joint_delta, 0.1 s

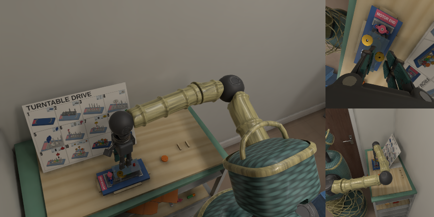R joints 102 10 91 109 -77 -89 -1, 530 207 110, 0 0 -100, 98 19 0, 31. Torso joints 481. Camera -80 359 1059, 63 -32 -71, -37 -92 8

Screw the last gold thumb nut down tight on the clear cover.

R481499517501488480245500
